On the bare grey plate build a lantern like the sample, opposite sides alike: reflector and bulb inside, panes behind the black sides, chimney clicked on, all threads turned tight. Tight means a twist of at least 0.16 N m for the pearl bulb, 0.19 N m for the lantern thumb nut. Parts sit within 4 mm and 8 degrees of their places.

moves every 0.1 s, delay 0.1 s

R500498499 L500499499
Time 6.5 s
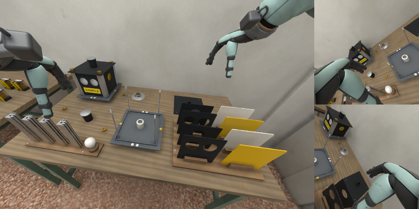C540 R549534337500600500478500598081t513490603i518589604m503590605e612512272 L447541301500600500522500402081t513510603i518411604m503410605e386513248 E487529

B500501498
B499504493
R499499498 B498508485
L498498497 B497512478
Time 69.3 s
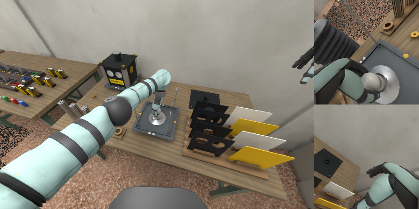C548 R607548325500600500553500585081t513490603i518589604m503590605e628525241 L499630357510595529529469591041t514487605i518433606m503434606e468568304 E502542

L498494497t499509500i500491500m500491500
L498489497t499507500i500493500m500493500
L498482498
L498470498
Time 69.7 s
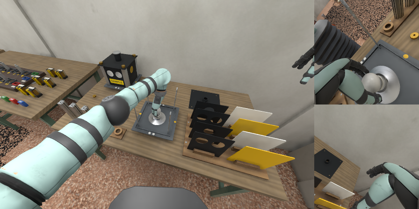C548 R607548325500600500553500585081t513490603i518589604m503590605e628525241 L499628357510595529530469590056t513494605i518425606m503426606e465568305 E502542

L498459497i500501500
L498453497
L498453498e495473505
L499455498
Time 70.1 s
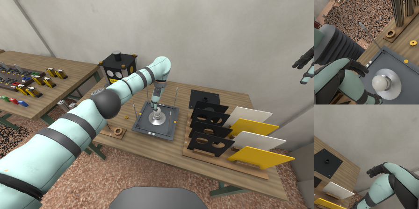C548 R607548325500600500553500585081t513490603i518589604m503590605e628525241 L499612357510595529530469590058t513496605i518425606m503425606e459562308 E502542

L499458498500500500500
L499468498
L498479498
L498489499
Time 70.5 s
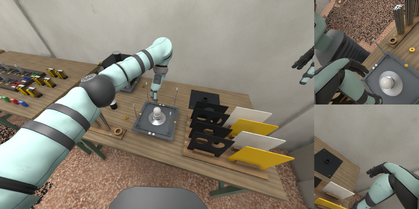C548 R607548325500600500553500585081t513490603i518589604m503590605e628525241 L499597357510595530530469590058t513496605i518426606m503425606e458552310 E502542

hold
hold
hold
hold
L498499497
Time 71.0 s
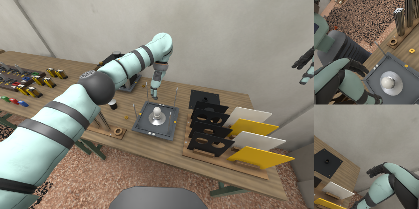C548 R607548325500600500553500585081t513490603i518589604m503590605e628525241 L499593357510595529530469590058t513496605i518426606m503425606e458550310 E502542

hold
hold
L498499498
hold
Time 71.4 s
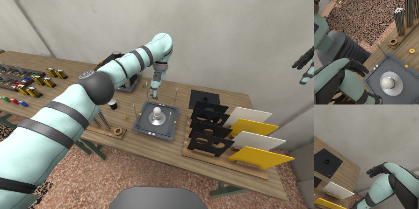C548 R607548325500600500553500585081t513490603i518589604m503590605e628525241 L499594357510595529530469590058t513496605i518426606m503425606e458550310 E502542

hold
hold
B502506500
B504516500
B507527501
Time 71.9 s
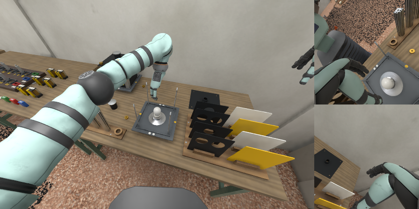C547 R607548325500600500553500585081t513490603i518589604m503590605e627525241 L499594357509595529530469590058t513496605i518426606m503425606e457550310 E502542

B511537501
B513547501
B515554501
B516558502
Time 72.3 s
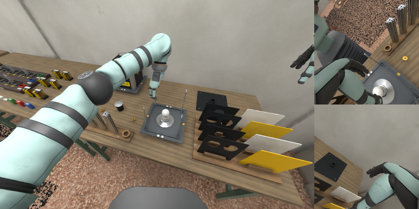C547 R606548325500600500553500585081t513490603i518589604m503590605e627525242 L498594357509595529530469590058t513496605i518426606m503425606e455550310 E502542

B517561502
B517562501
B517561501
B516557501
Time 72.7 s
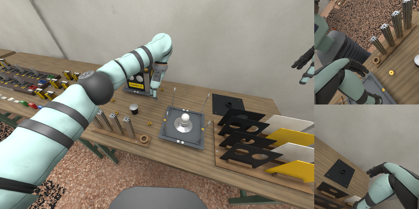C548 R607548325500600500553500585081t513490603i518589604m503590605e628525241 L499594357510595529530469590058t513496605i518426606m503425606e458550310 E502542

B514551501
B512544501
B510536501
B507525501
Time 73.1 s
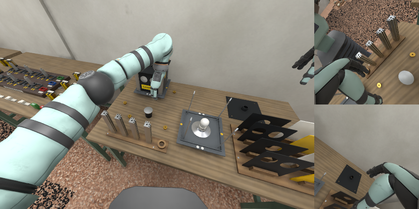C548 R608548325500600500553500585081t513490603i518589604m503590605e630525240 L500594357510595529530469590058t513496605i518426606m503425606e459550309 E502542

B504514501
hold
hold
hold
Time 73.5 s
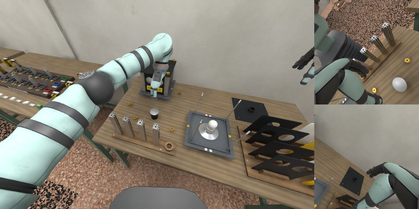C548 R608548325500600500553500585081t513490603i518589604m503590605e630525240 L500594357510595529530469590058t513496605i518426606m503425606e459550309 E502542

hold
hold
hold
hold
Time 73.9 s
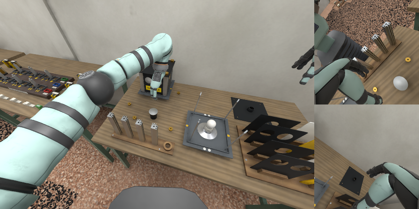C548 R607548325500600500553500585081t513490603i518589604m503590605e628525241 L499594357509595529530469590058t513496605i518426606m503425606e457550310 E502542

hold
hold
L499499492499493500500t500495500i500503500m500505500
L498499485497485501500i500509500
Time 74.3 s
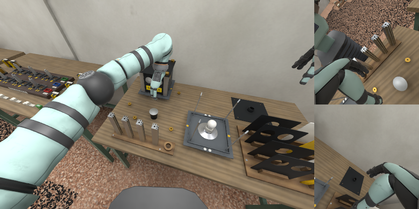C548 R607548325500600500553500585081t513490603i518589604m503590605e628525241 L499594357510595529530469590058t513496605i518426606m503425606e458550310 E502542

L497500479495478500500m500505500
L498500475495473500500t500496500i500503500m500505500
L498500474494471500500t500496500i500502500m500504500
L498500474493470499500t500496500
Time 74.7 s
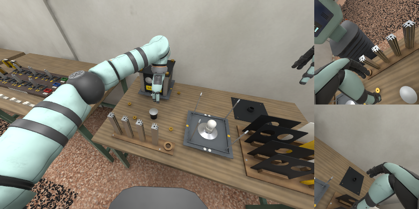C548 R607548325500600500553500585081t513490603i518589604m503590605e628525241 L498594349500597526501474597047t513491605i518434606m503431606e449551311 E502542

L498501473494470498500t500496499i500504499m500502499
L498500473494471497500t500499500i500501500
L498500474494471496500t500499500
L497501474494470496500
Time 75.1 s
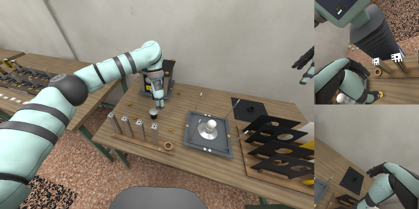C548 R607548325500600500553500585081t513490603i518589604m503590605e628525241 L498595338493598516458483589039t513487604i518436605m503434605e435554312 E502542

L497501474495470496500
L498500474495471495500
L498501474496471495500
L497503475496472495500
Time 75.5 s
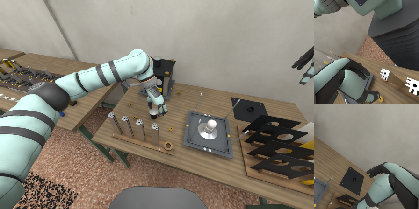C548 R607548325500600500553500585081t513490603i518589604m503590605e628525241 L497596326494600506423492563040t513487604i518435606m503435605e420558309 E502542

L497511479497477495500
L498519484498483496500
L499521491499490498500
L499519496500496499500
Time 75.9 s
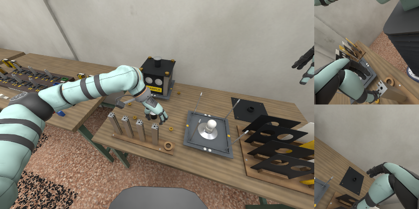C548 R607548325500600500553500585081t513490603i518589604m503590605e628525241 L497600318498600501406498535040t513487604i518435606m503435605e408564304 E502542

L499511498
hold
hold
hold
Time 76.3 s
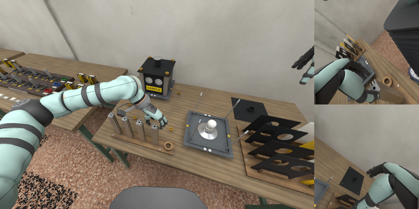C548 R607548325500600500553500585081t513490603i518589604m503590605e628525241 L497606317500600500404500529040t513487604i518435606m503435605e407568302 E502542

hold
hold
L499498500
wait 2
L499499499
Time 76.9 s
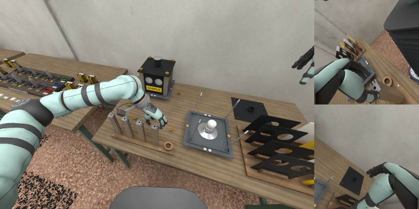C548 R607548325500600500553500585081t513490603i518589604m503590605e628525241 L497606317500600500404500529040t513487604i518435606m503435605e407568302 E502542

hold
L499501499
L499509499
L498517499
L498518499
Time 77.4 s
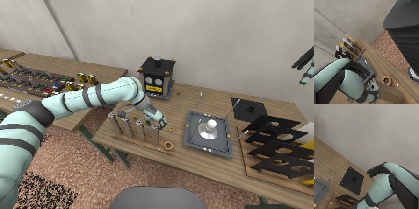C548 R607548325500600500553500585081t513490603i518589604m503590605e628525241 L497608317500600500404500529040t513487604i518435606m503435605e407569302 E502542

L499515499t500497500i500504499m500502500
L499508499t500495500i500506499m500504500
L499502499i500506500
Lt499496500i500504500m500504500
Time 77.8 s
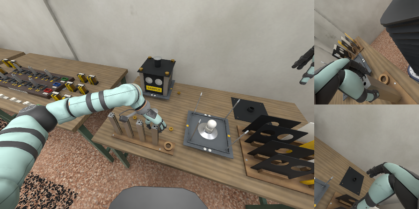C548 R607548325500600500553500585081t513490603i518589604m503590605e628525241 L497615317500600500404500529033t513484604i518439605m503437605e407573301 E502542

L499499499t499496500i500504500m500504500
Lt500496500i500505500m500504500
Lt500499500i501500500m500504500
Lt500501500i500499500m500504501
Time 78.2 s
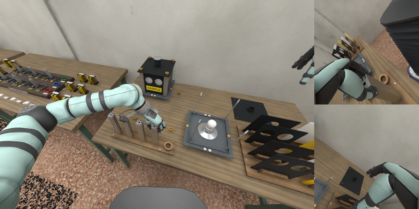C548 R607548325500600500553500585081t513490603i518589604m503590605e628525241 L497615317500600500404500529027t513481605i518442606m503441605e407573301 E502542

Lt500495499i500504499m501500500
Lt501486497i499509498m501502499
Lt502480495i499513497m500504498
Lt502480495m500506498
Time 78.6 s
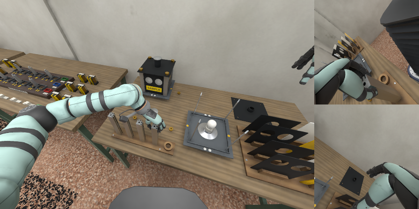C548 R607548325500600500553500585081t513490603i518589604m503590605e628525241 L497615317500600500404500529026t512480604i518443605m504442605e407573301 E502542

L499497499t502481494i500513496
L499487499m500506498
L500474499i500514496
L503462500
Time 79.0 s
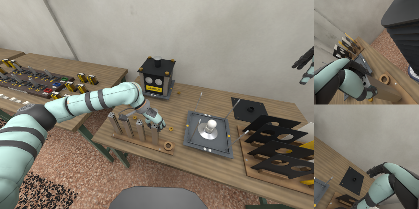C548 R607548325500600500553500585081t513490603i518589604m503590605e628525241 L497612317500600500404500529024t512479604i518443605m503442605e407572301 E502542

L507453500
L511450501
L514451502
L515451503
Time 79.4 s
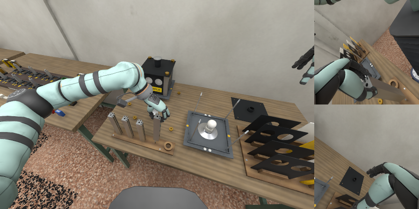C548 R607548325500600500553500585081t513490603i518589604m503590605e628525241 L501593318500600500404499529024t512479604i519443606m503442605e410560305 E502542

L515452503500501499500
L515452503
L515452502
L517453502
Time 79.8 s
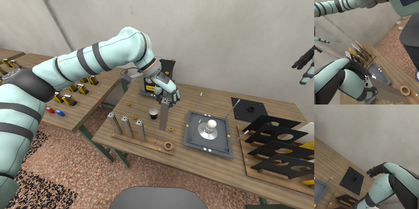C548 R607548325500600500553500585081t513490603i518589604m503590605e628525241 L508572319500600500405500530024t512479604i519443606m503442605e418547308 E502542

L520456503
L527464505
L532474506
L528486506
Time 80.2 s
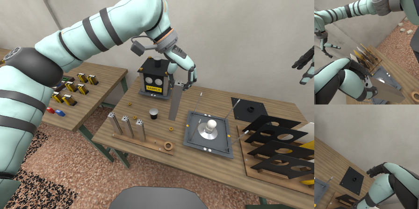C548 R607548325500600500553500585081t513490603i518589604m503590605e628525241 L519555322500600500405500530024t512479604i519443606m503442605e430535310 E502542

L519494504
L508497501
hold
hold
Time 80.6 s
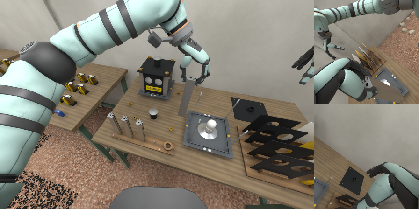C548 R607548325500600500553500585081t513490603i518589604m503590605e628525241 L526553323500600500405500530024t512479604i519443606m503442605e439532310 E502542

hold
L502498498
L505497498500499500500
L511496497
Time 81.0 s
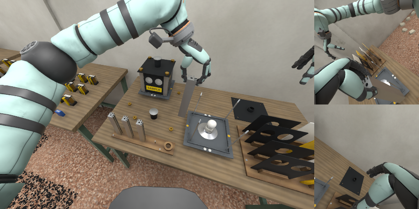C548 R607548325500600500553500585081t513490603i518589604m503590605e628525241 L527553323500600500405500530024t512479604i519443606m503442605e440533310 E502542

L518495495500499500500
L524494493
L529494493500498500500t503481495m501507498
L528496493
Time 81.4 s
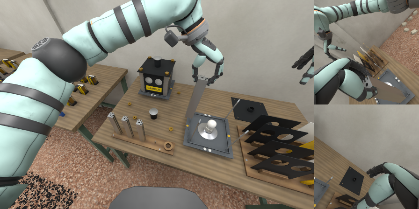C548 R607548325500600500553500585081t513490603i518589604m503590605e628525241 L536552321500600500404500529024t512479604i519443606m503442605e447531310 E502542

L524500494501498499500
L517503495
L509504496
L503503497500500500500
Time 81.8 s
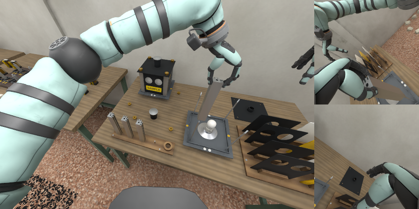C548 R607548325500600500553500585081t513490603i518589604m503590605e628525241 L545553320500600500404500526024t513480605i519444606m504443605e456530308 E502542

L500501499
L499500499
hold
hold
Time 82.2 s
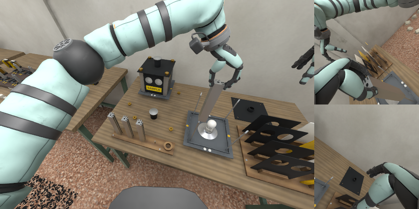C548 R607548325500600500553500585081t513490603i518589604m503590605e628525241 L546555320500600500404500526024t513480605i519444605m504443605e458531308 E502542

hold
hold
hold
L498497498
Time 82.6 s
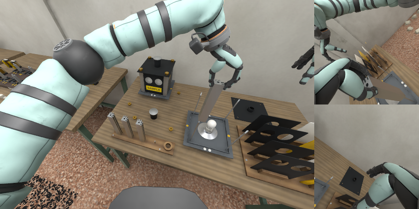C548 R607548325500600500553500585081t513490603i518589604m503590605e628525241 L546555320500600500404500526024t513480605i519444605m504443605e458531308 E502542

hold
hold
hold
L498499498
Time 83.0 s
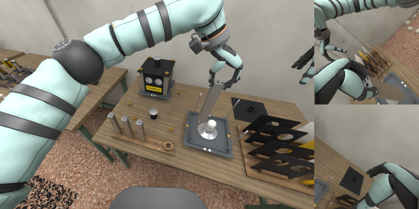C548 R607548325500600500553500585081t513490603i518589604m503590605e628525241 L546554319500600500404500526024t513480605i519444605m504443605e457531308 E502542

L498501498500501500500
L498502498
L498502498500501500500
L498503498
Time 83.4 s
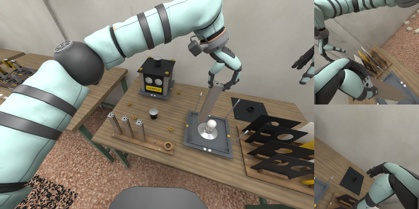C548 R607548325500600500553500585081t513490603i518589604m503590605e628525241 L546556319500600500404500527024t513480605i519444605m504443605e457532308 E502542

L499503498
L499503499
L499503500
L499503500
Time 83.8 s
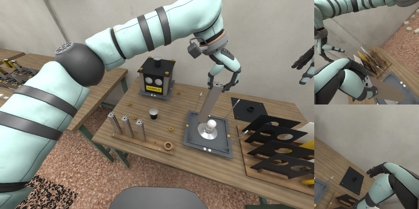C547 R607548325500600500553500585081t513490603i518589604m503590605e628525242 L546557319500600500404500528024t513479605i519444605m504443605e457533309 E502542

hold
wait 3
L498501499
L499500500
L499498500
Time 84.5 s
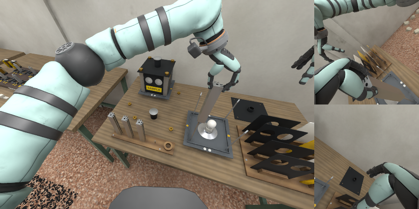C547 R607548325500600500553500585081t513490603i518589604m503590605e628525242 L546557319500600500404500528024t513479605i519444605m504443605e457533309 E502542

L499496500500501500500
L499495500
L499495499
hold
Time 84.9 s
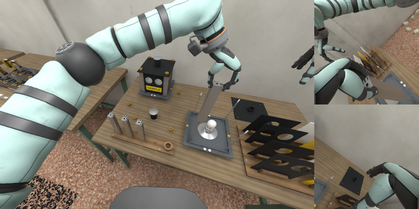C548 R607548325500600500553500585081t513490603i518589604m503590605e628525241 L546556320500600500404500529024t513480605i519444606m504443605e458532308 E502542

hold
hold
L499497499
hold
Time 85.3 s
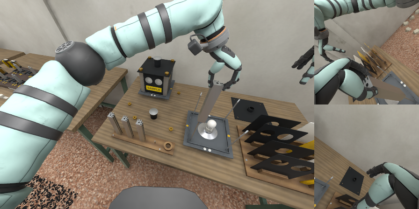C548 R607548325500600500553500585081t513490603i518589604m503590605e628525241 L546555320500600500404500529024t513480605i519444605m504443605e458532308 E502542

hold
L498498499
L498499500
L499500500
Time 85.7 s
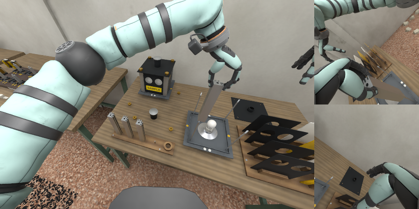C548 R607548325500600500553500585081t513490603i518589604m503590605e628525241 L546555320500600500404500529024t513480605i519444605m504443605e458532308 E502542

L499501500
L499502499
L499502499
L499503499501500500500
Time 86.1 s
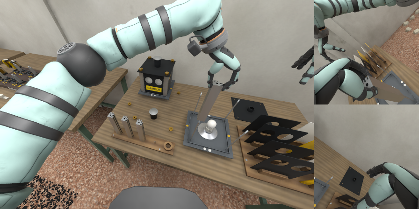C548 R607548325500600500553500585081t513490603i518589604m503590605e628525241 L546556321500600500404500528024t513480605i519444605m504443605e458533308 E502542

L498503499
L498503499
hold
hold
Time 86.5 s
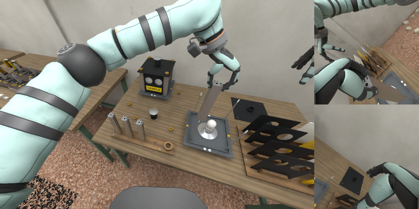C547 R607548325500600500553500585081t513490603i518589604m503590605e628525242 L547557321500600500404500528024t513479605i519444605m504443605e458533309 E502542

L499502499
L499500499
L498498498
L498496497
L497495495
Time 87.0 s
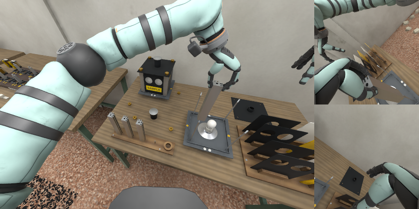C548 R607548325500600500553500585081t513490603i518589604m503590605e628525241 L546556320500600500404500528024t513480605i519444605m504443605e458533308 E502542

L497494494
L497495494
L497496496
L498497498
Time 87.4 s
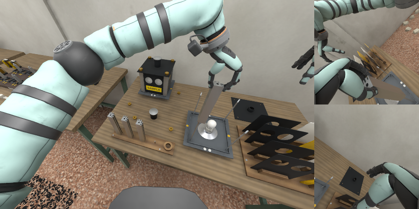C548 R607548325500600500553500585081t513490603i518589604m503590605e628525241 L546555318500600500404500528024t513480605i519444605m504443605e457532308 E502542

hold
hold
L499498499
L499499499
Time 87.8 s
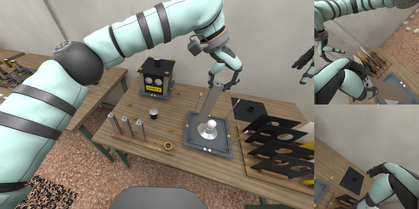C548 R607548325500600500553500585081t513490603i518589604m503590605e628525241 L546555318500600500404500528024t513480605i519444605m504443605e457532308 E502542

L499500500
L499502500
L499502500
L499502499
